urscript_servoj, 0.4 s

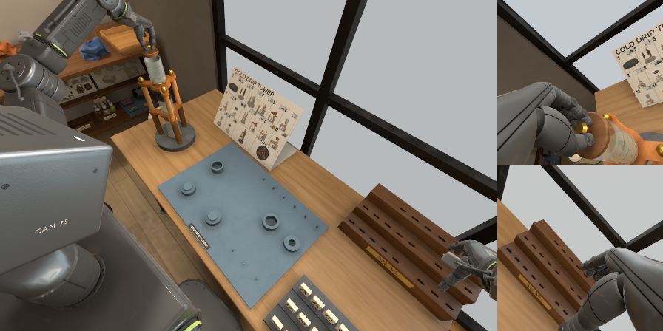R joints 131 80 -119 98 -93 65 -162, 519 -441 335, 0 0 -100, 100 0 0, 81, tips 13 -10 103, 18 89 104, 3 90 105, -11 90 102, -24 88 86. L joints 136 68 -117 60 92 -76 5, 534 578 443, 0 1 -100, -96 -28 0, 8, tips 12 -28 104, 20 -47 105, 4 -50 105, -9 -36 47, -18 -35 43. Torso joints 754. Base. Camera 141 -205 820, 48 39 -78, 66 -75 3
servoj([2.2929, 1.3975, -2.0791, 1.7052, -1.6193, 1.1406, -2.8266]) # right
rq_move(0) # right
set_thumb([0.013, -0.010, 0.103]) # right
set_index([0.018, 0.089, 0.104]) # right
set_middle([0.003, 0.090, 0.105]) # right
set_ring([-0.011, 0.090, 0.102]) # right
set_little([-0.024, 0.088, 0.086]) # right
servoj([2.3760, 1.1810, -2.0346, 1.0475, 1.6048, -1.3190, 0.0878]) # left
rq_move(230) # left
set_thumb([0.012, -0.028, 0.104]) # left
set_index([0.020, -0.047, 0.105]) # left
set_middle([0.004, -0.050, 0.105]) # left
set_ring([-0.009, -0.036, 0.047]) # left
set_little([-0.018, -0.035, 0.043]) # left
set_torso([0.754])
set_base([0.000, 0.000, 0.0000])

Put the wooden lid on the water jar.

servoj([2.3634, 1.2087, -2.0335, 1.0846, 1.5981, -1.2984, 0.1052]) # left
rq_move(255) # left
set_thumb([0.012, -0.040, 0.100]) # left
set_index([0.019, -0.041, 0.103]) # left
set_middle([0.004, -0.045, 0.102]) # left
set_ring([-0.009, -0.035, 0.047]) # left
